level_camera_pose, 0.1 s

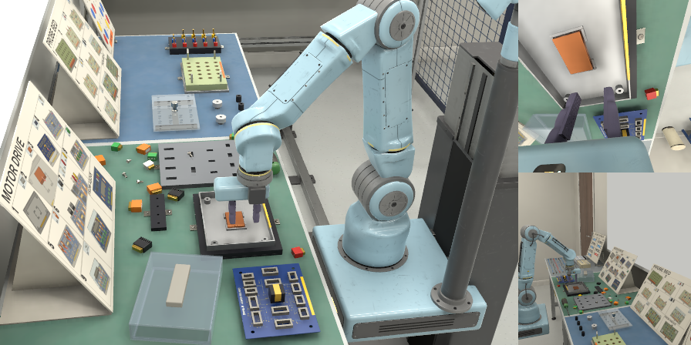R 16 794 1065, 0 100 0, 99 0 15, 36. Base. Camera 852, 2 54 84, 100 -4 0
R504699516500600500599500515036 B500500500

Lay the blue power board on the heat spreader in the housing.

R508697502500600500599500515035
